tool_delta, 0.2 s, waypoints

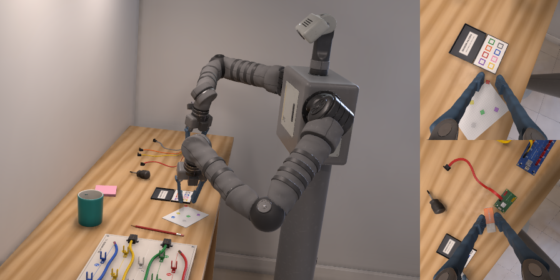R -12 697 1998, -11 98 15, 82 0 58, 20. L -16 764 1706, -7 89 45, 99 0 17, 28. Camera 798, 3 31 95, 100 -8 0

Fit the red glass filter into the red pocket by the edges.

R500500499500500500490 L498499505500500500500
